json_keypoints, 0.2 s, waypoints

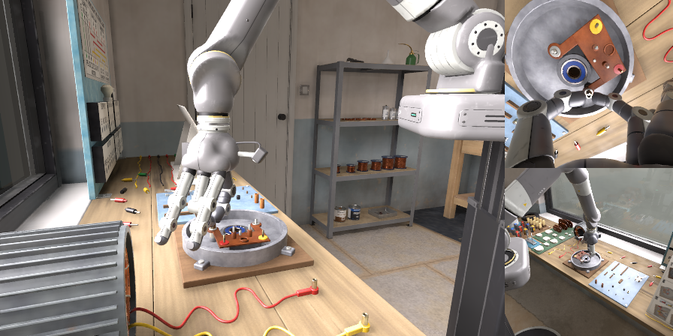R 542 260 50, 1 5 -100, 12 99 5, 9, tips 0 -17 158, 30 124 157, 0 15 161, -30 121 160. Base. Camera 339 792 286, 22 -95 -22, -97 -23 0
{"arm": {"points": [541.4, 253.9, 170.3, 540.8, 245.9, 49.7, 544.2, 274.2, 51.2], "thumb": [0.0, -16.9, 158.3], "index": [30.3, 124.3, 157.1], "middle": [0.0, 15.0, 160.6], "ring": [-30.3, 121.4, 160.0]}, "base": [0.0, 0.0, 0.000]}

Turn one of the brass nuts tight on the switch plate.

{"arm": {"points": [544.2, 254.2, 170.1, 547.2, 246.9, 49.6, 537.4, 273.6, 51.1], "thumb": [0.0, -16.7, 158.3], "index": [30.3, 124.3, 157.0], "middle": [0.0, 15.1, 160.5], "ring": [-30.3, 125.2, 156.2]}, "base": [0.1, 0.0, 0.000]}
